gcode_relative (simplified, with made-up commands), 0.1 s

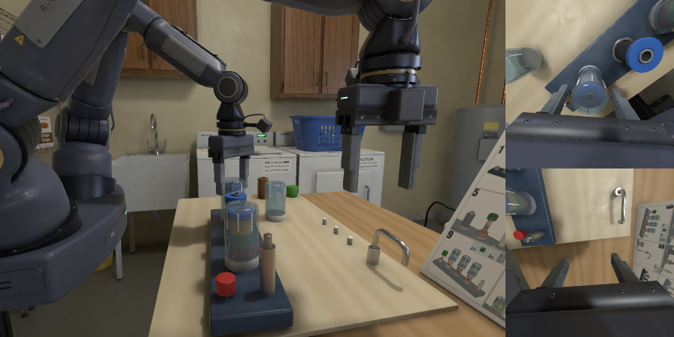R 571 -362 203, 0 0 -100, 100 -9 0, 72. L 435 -45 131, 0 0 -100, -80 -61 0, 73. Base. Camera 315 -646 280, 27 95 -17, 96 -27 0

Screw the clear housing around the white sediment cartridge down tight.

T2 G91 G1 X0.0 Y0.0 Z0.0 A0.0 B0.0 C0.0 S52.6
